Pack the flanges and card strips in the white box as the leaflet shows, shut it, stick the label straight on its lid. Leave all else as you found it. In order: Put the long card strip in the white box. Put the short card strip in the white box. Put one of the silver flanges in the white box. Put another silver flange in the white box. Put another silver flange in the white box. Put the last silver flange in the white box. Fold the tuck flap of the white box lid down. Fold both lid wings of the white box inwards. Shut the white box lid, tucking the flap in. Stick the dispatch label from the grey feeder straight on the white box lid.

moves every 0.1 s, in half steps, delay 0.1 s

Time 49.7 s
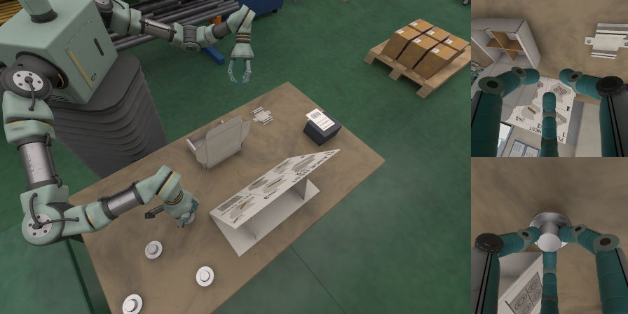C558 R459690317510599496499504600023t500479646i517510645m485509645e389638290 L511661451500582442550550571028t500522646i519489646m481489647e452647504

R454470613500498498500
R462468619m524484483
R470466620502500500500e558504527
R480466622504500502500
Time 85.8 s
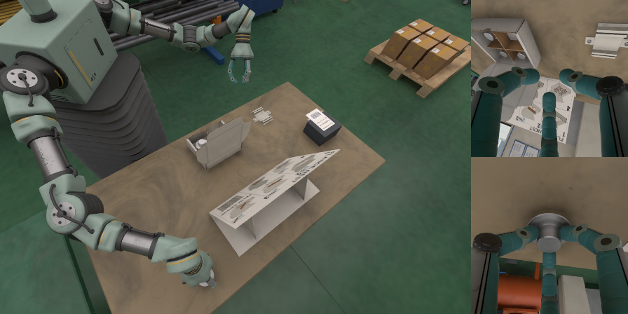C558 R480700265516598486593490535025t500479645i517510645m483510645e404634296 L511661451500582442550550571028t500522646i519489646m481489647e452647504

Rt500523488i473484482m527485482
hold
hold
Rm526484482
Ri474484482
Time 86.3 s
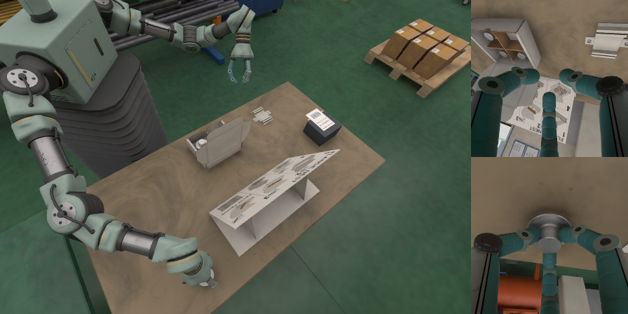C558 R480700265516598487593490535024t500479645i517510645m484509645e404634296 L511661451500582442550550571028t500522646i519489646m481489647e452647504

R498492504
hold
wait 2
R496488504
R496480504
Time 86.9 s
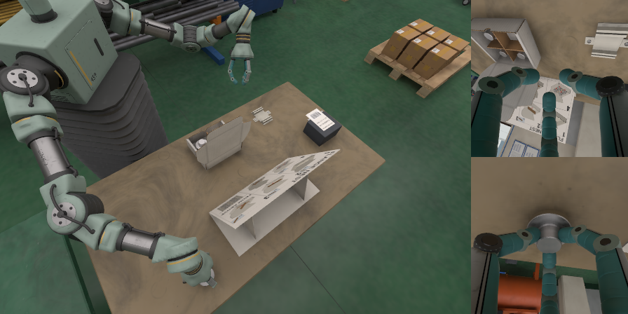C558 R480700265516598487593490535023t500479645i517510645m484509645e404634296 L511661451500582442550550571028t500522646i519489646m481489647e452647504

R494470508
R494460514500502498500
R488460528
R485460544500504500500
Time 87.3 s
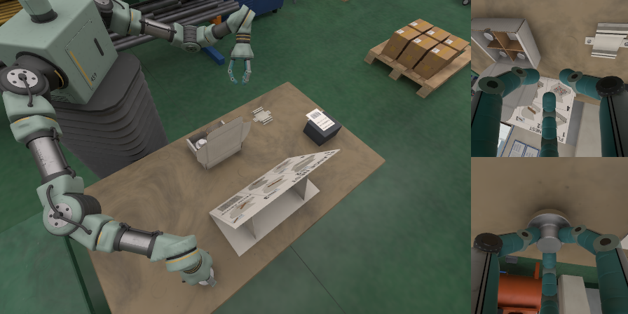C558 R480696266516598486593489535023t500479645i517510645m484509645e401632294 L511661451499582442550550571028t500522646i519489646m481489647e452647504

R481470566500504500500i475483482
R479474582500506500500
R478480598500508500500
R478478608500508500500
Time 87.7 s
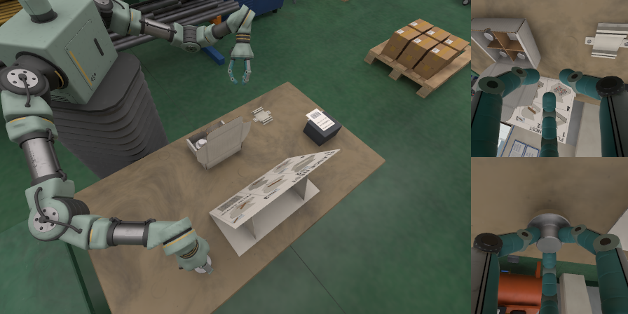C558 R477691280516598485594489531023t500479645i517510645m484509645e396631291 L511661451499582442550550571028t500522646i519489646m481489647e452647504

R474478614500508502500
R472478618500506502500
R466476621500506502500
R462476623502506500500
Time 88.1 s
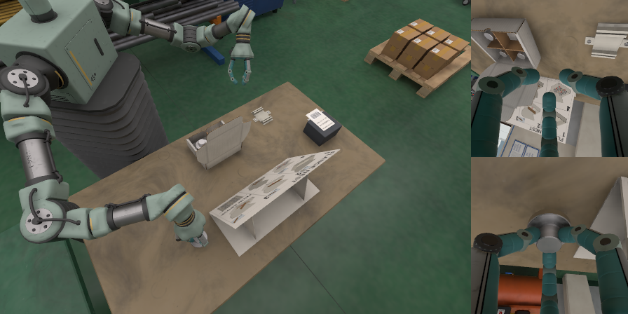C558 R473689298515598484596490528023t500479645i517510645m484509645e395630290 L511661451499582442550550571028t500522646i519489646m481489647e452647504

R458474621
R456474621502504500500
R454476621
R454476621500502502500
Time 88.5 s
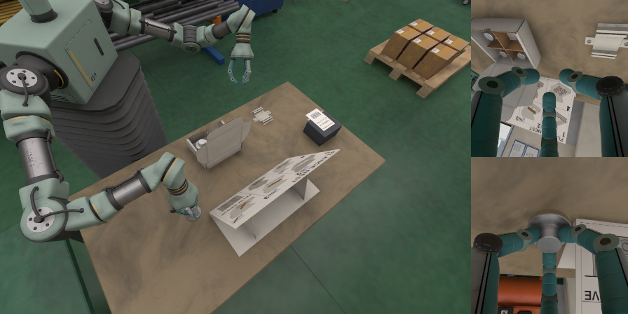C558 R464685322515598484596489525023t500479645i517510645m484509645e397629291 L511661451500582442550550571028t500522646i519489646m481489647e452647504

R456478621500502502500
R460476621
R466478623500502500500
R472480624500504500500i475483483m524484483e585494557
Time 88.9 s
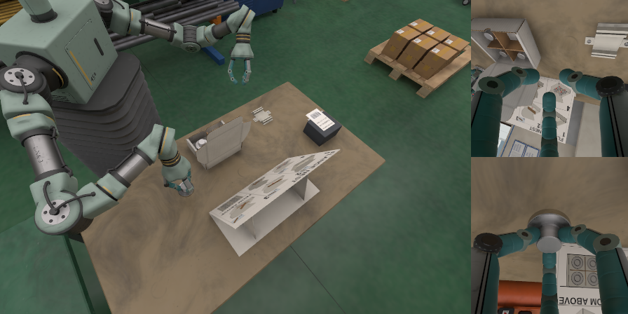C558 R457682343514598484597490524023t500479645i517510645m484509645e407627296 L511661451499582442550550571028t500522646i519489646m481489647e452647503

R482482626
R492486626500504500500
R510488624500504500500
R522492624502506500500
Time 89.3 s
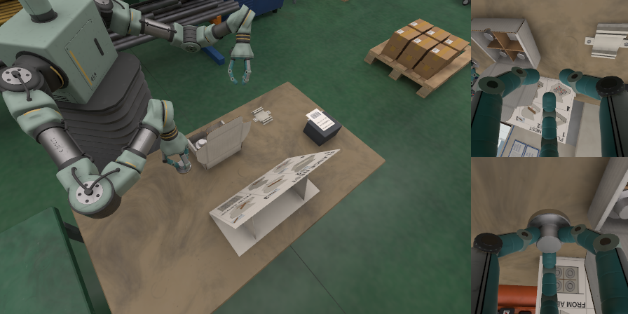C558 R455680362514598483597490522023t500479645i517510645m484509645e424625309 L511662451500582442550550571028t500522646i519489646m481489647e452647504

R538494619502506500500e584498607
R550498615502506500500e574506611
R562500607500506500500e564512613
R570502601500506500500
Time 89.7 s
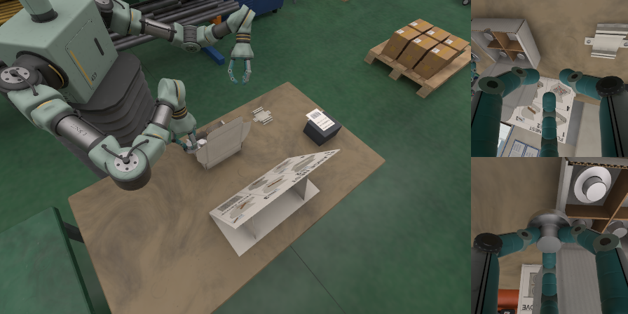C558 R463680384513598483598490518023t500479645i517510645m484509645e438624328 L511662452500581442550550571028t500522646i519489646m481489647e452647504

R573504591500506498500
R575506583502506498500
R571506569502506498500
R565504557e515524578
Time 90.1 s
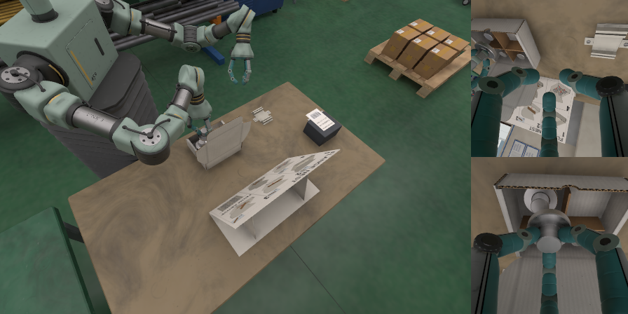C558 R476682400512598482599490514023t500479645i517510645m484509645e445626346 L511662452500581442550551571028t500522646i519489646m481489647e452647504

R549502541
R532502525502502498500
R514498510
R504496502
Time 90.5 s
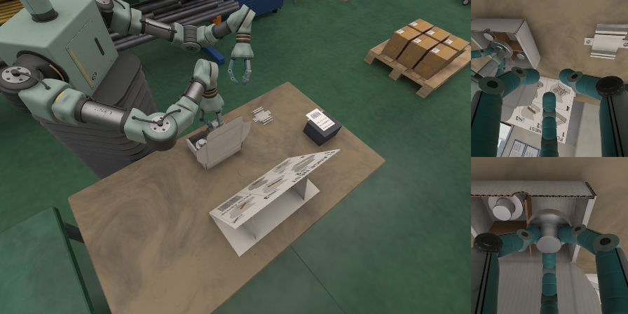C558 R485683408512598483599490512023t500479645i517510645m484509645e447628355 L511662452500581442550551570028t500522646i519489646m481489647e452647504

hold
hold
hold
Rt500523488i476482483
hold
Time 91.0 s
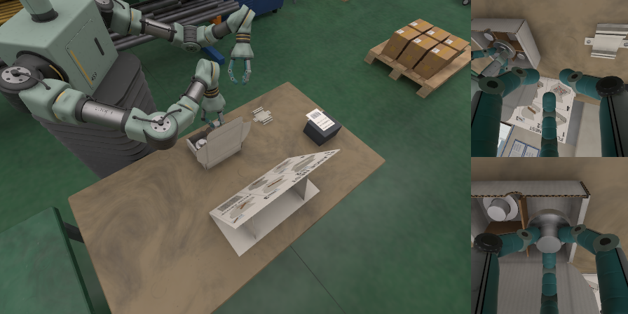C558 R486683408512598483599490512023t500479645i517509645m484509645e447628355 L511662452499581442550551570028t500522646i519489646m481489647e452647504

R496496496
R496496494
R498496494
R498496496
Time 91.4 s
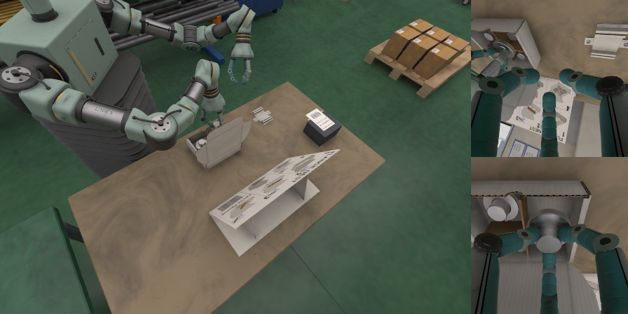C558 R486683408512598483599490512023t500479645i517509645m484509645e447628354 L511662452499581442550551570028t500522646i519489646m481489647e452647504

hold
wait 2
R496498498
R496502498502500502500
R494512498504498502500
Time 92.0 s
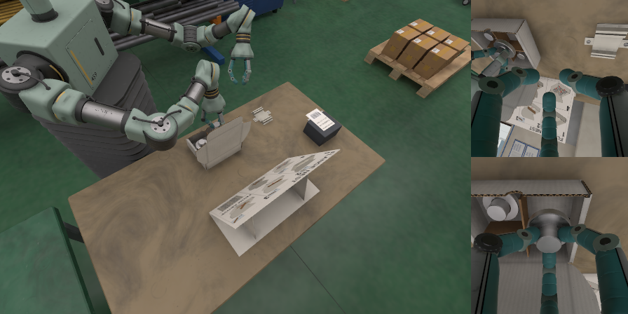C558 R485684407512598484599490512023t500479645i517509645m484509645e446629354 L511662452499581442550551570028t500522646i519489646m481489647e452647504

R496518496506498502500
R496528498506498502500
R496532498
R496536498
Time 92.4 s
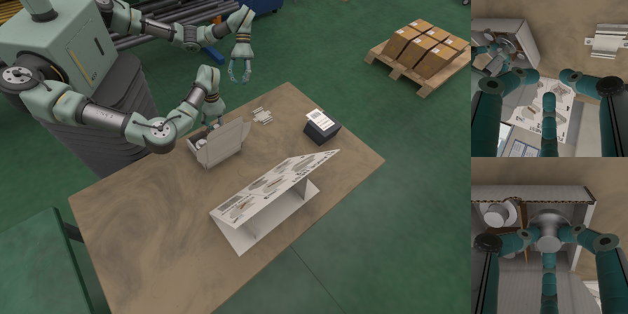C558 R485689407511599487599491512023t500479645i517509645m484509645e445634353 L511662452499581442550551570028t500522646i519489646m481489647e452647504

R496534498
R496530498t500523487m523483484
R496524498
R496518498
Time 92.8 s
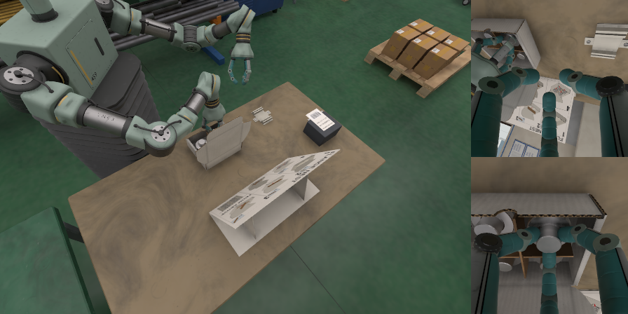C558 R485696407511599487599491513023t500479645i517509645m484509645e443638354 L511662452499581442550551570028t500522646i519489646m481489647e452647504

R498514498
R496508498
R498504498
hold
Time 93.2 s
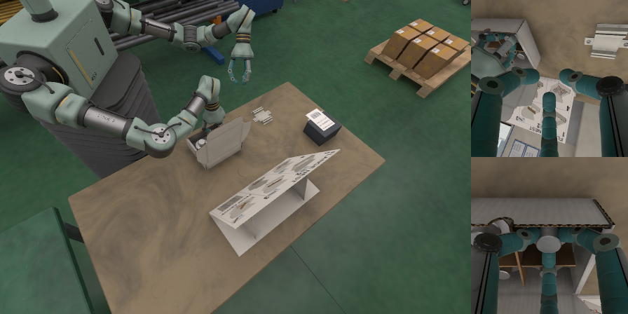C558 R485699407511599487599491512023t500479645i517509645m484508645e443640354 L511662452499581442550551570028t500522646i519489646m481489647e452647504

R498498498t500518491i481486489m518487489
Rt500507497i493495497m507496497
Rt500499500i501500500m499500500
hold
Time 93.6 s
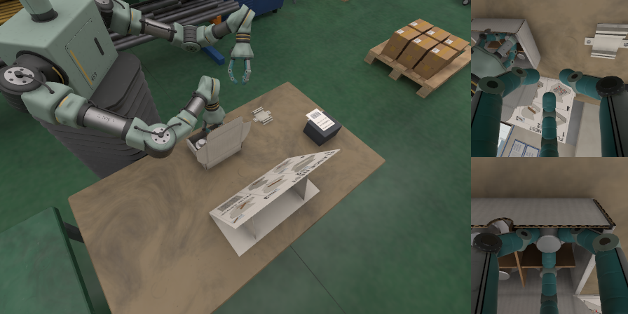C558 R485699407511599487599491512027t500477646i519510646m482509645e443640354 L511662452500581442550551570028t500522646i519489646m481489647e452647504

Ri500500499
hold
Rt500502499m502499499
Ri499500499
Rt500503499
R498492500i498500499
R496484500m503499499
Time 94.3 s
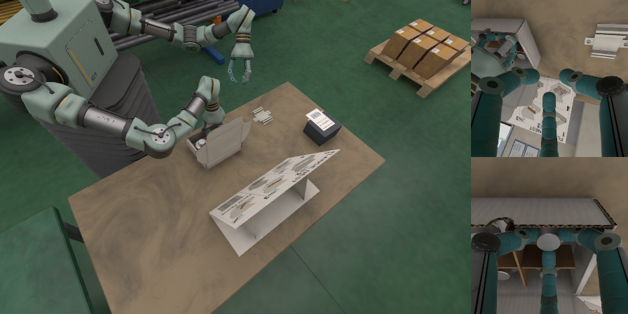C558 R485699407511599487599491513027t500477646i519510645m482510645e443640354 L511662452500581442550551570028t500522646i519489646m481489647e452647504

R496470498t500503499
R494458494500498500500t500502500i498500500e506482494
R488450482500492500500t500508497i490495496m510495496
R480444472500484500500t500507497i490494496
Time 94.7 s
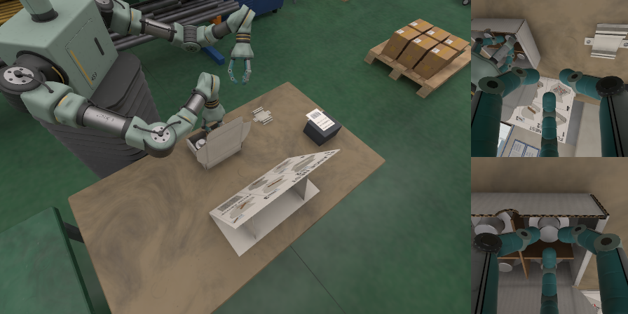C558 R484693406511599487599491514020t500480645i516509644m486508644e444637352 L511662452499581442550551570028t500522646i519489646m481489647e452647504

R469438456500474498500t500508497i490494495m509495496
R461436447502466498500t500494503i508504504m491505504
R455434439502462498500
R453434437502460498500
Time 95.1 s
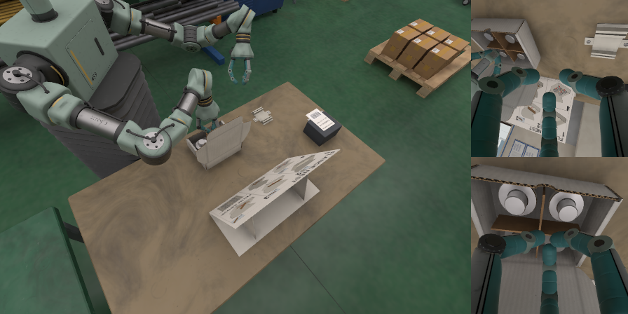C558 R478680397515598491593489535023t500479646i517509645m484509645e442631340 L511662452499581442550551570028t500522646i519489646m481489647e452647504

R455438441500462498500m495503502e475476428
R459444447500466498500
R469456460500474500500
R480470470500482500500
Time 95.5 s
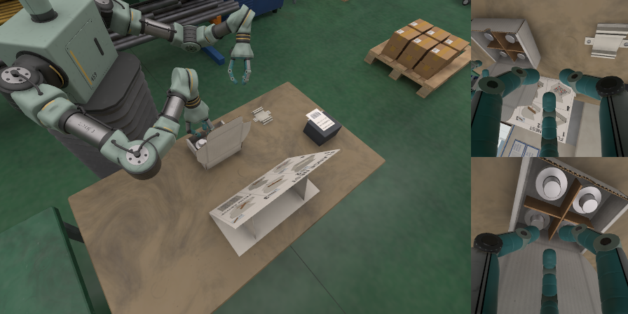C558 R472672388518598494585487552028t500478646i519511646m481511646e437626327 L511661452500581442550551570028t500522646i519489646m481489647e452647504

R488484486
R494492494
hold
hold
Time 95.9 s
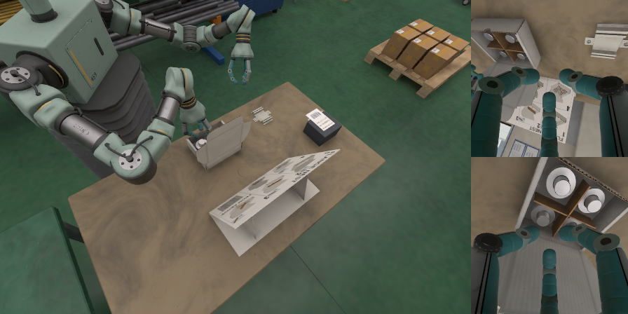C558 R471670387518598495583488555028t500478646i519511646m481511646e436625325 L511662452499581442550551571028t500522646i519489646m481489647e452647504

hold
B500505494
B501513484
B502523471
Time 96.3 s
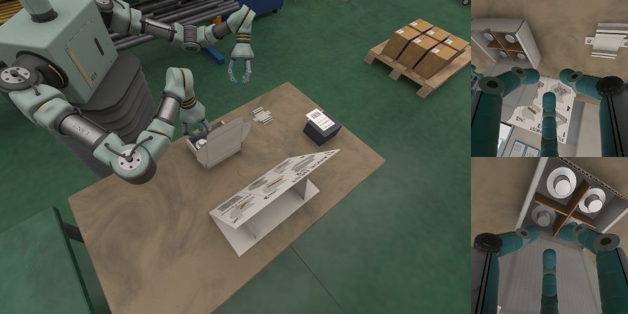C558 R470670386518598495584487552028t500478646i519511646m481511646e435625325 L512661449498582442552550569028t500522646i519489646m481489647e454647504

B502531460
R500498508 B503540450
B504548441
B506554432
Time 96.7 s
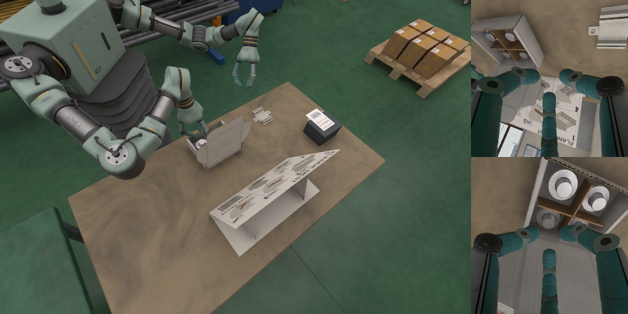C558 R467670386517598492590488541028t500478646i519511646m481511646e424625331 L517661444491582443560550562028t500522646i519489646m481489647e467647505

B507559425
B507562421
B507565418
B508566417
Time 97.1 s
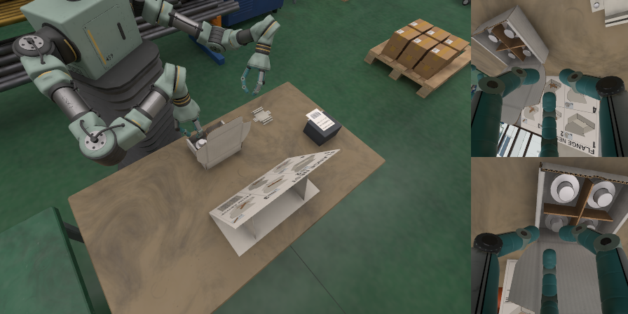C558 R463670387515598488598488518028t500478646i519511646m481511646e409625342 L525661431477581447574550545028t500522646i519489646m481489647e489647503

B508565417
B507563420
B506560425
B506555431
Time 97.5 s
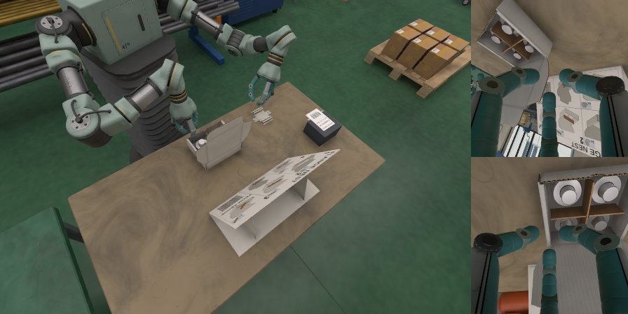C558 R460670389512598486599488498028t500478646i519511646m481511646e396625358 L530662420466581453581551530028t500522646i519489646m481489647e510647496

B505548438
B504541448
B503533458
B502524470
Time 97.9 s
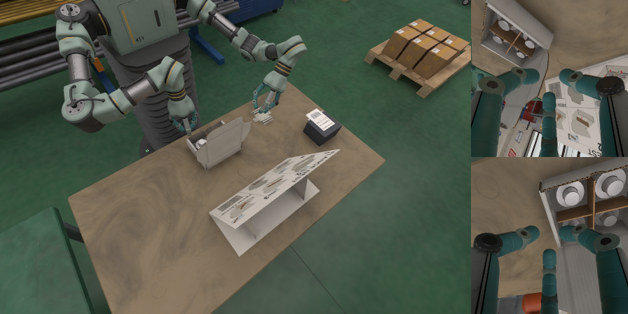C558 R457670391509598484598488483028t500478646i519511646m481511646e389625369 L531662410460581458585551517028t500522646i519489646m481489647e524647488

B501515481
hold
hold
hold
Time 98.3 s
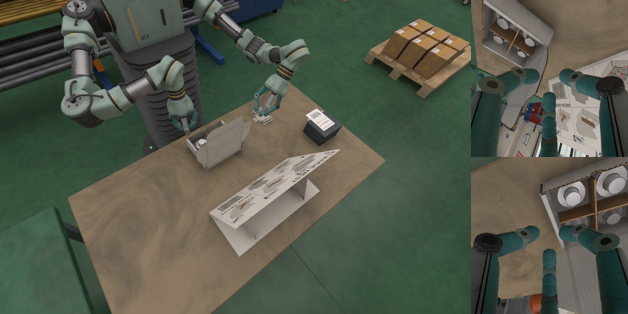C558 R456670391509598484597488479028t500478646i519511646m481511646e388625372 L531661408458581460585550514028t500522646i519489646m481489647e526647486

hold
hold
R502494502500496500500 L500498504
R506488498500490500500
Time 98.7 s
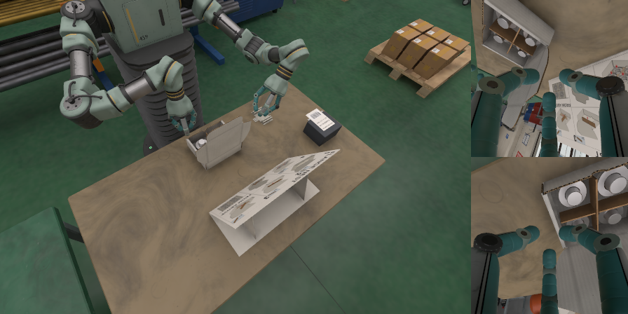C558 R456670391509598484597488480028t500478646i519511646m481511646e388625372 L531662408458581460585551514028t500522646i519489646m481489647e526647486

R510478494500480498500
R516470490498472498500
R522462486498464496500 L496496500
R528458484498458496500
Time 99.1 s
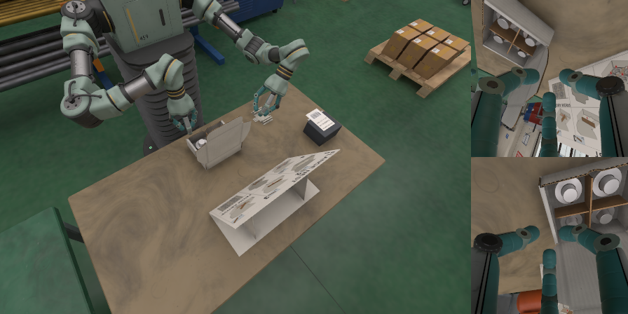C558 R460665389513598485599486498028t500478646i519511646m481511646e389624372 L531662408458581460585551514028t500522646i519489646m481489647e526647487

R532454481498456496500e518504506
R534450479498456498500e524504508
R536446477498456498500
R538442475498456496500
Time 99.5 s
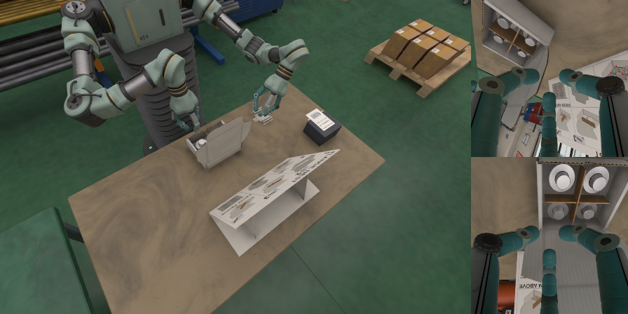C558 R466658385518598488596485522028t500478646i519511646m481511646e392624373 L531661408458581460585551514028t500522646i519489646m481489647e526647486

R540440475498456496500
R540438473498458496500
R542440473498458496500
R542442473498458496500
